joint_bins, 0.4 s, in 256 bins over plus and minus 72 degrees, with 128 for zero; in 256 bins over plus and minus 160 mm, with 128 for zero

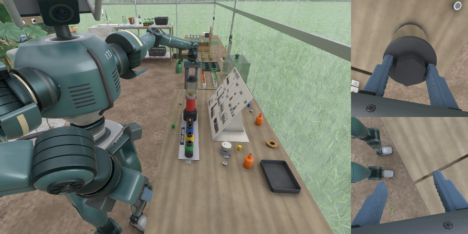R joints 123 59 -121 118 -57 64 -52, 381 -173 303, -6 43 -90, 99 16 1, 66. L joints 82 111 -108 52 -71 72 -120, 77 788 164, 1 0 -100, -84 -54 -1, 47. Torso joints 496. Base. Camera 579 -326 648, -41 72 -56, 87 49 -1

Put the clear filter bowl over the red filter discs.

128 128 128 128 128 128 128 152 128 128 128 128 128 128 128 64 128 128 128 128
